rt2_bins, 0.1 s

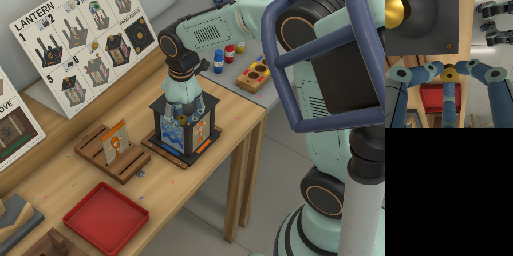R 358 -133 198, 0 -1 -100, -64 77 -1, 20, tips 0 -16 146, 15 10 146, -17 10 146. Base. Camera 59 656 1099, 22 -63 -74, -94 -33 0

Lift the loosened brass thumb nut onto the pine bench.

0 132 139 124 129 128 96 246 128 129 127 127 127 128 130 127 127 128 128 128
